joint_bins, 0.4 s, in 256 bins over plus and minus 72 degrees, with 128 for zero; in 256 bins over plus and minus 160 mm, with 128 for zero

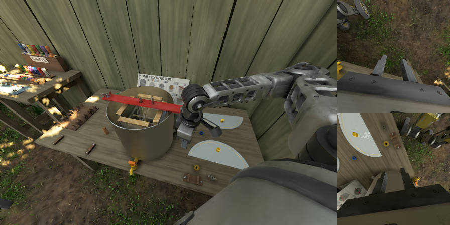R joints 77 65 -91 137 -103 86 37, 295 -216 279, 0 0 -100, -57 82 0, 38. L joints 72 70 -93 88 -96 70 -16, 425 422 200, -1 0 -100, 59 81 0, 40. Torso joints 474. Base. Head -28 44. Camera 112 -39 671, 64 -34 -69, -47 -88 0

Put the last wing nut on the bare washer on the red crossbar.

102 148 111 129 92 102 117 87 128 128 128 128 128 128 128 94 128 128 128 128 128 128
